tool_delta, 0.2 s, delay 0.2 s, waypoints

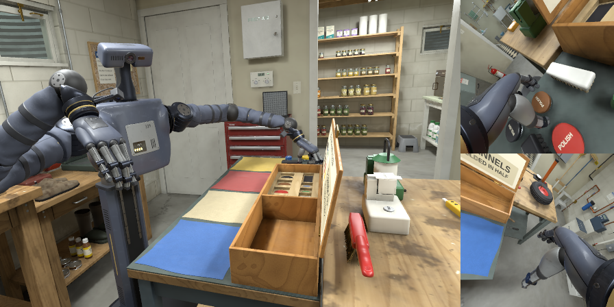R -261 185 590, 0 100 0, 78 0 -62, 96, tips 15 -12 123, 21 106 124, 4 106 125, -13 107 122, -28 104 102. L 345 422 1303, 0 100 0, -78 0 62, 72, tips 15 -4 124, 24 -90 126, 6 -90 125, -10 -40 66, -21 -39 60. Base. Camera 432, -2 25 97, 100 7 0

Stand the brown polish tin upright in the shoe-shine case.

R500500500 L501500503499500500499t500500500i500500500m500500500r500500500l500500500 B500500500
